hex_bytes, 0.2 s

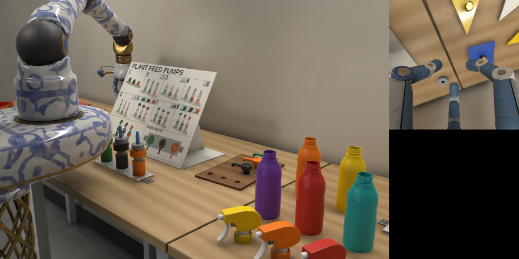R -274 326 1628, -3 99 15, 9 -14 99, 45, tips 0 -31 147, 26 15 147, -26 15 146. Base. Camera 435, 0 27 96, 100 1 0

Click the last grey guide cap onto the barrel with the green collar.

73E85E8347E87F09CCAFE800800800800800800800800800800800800
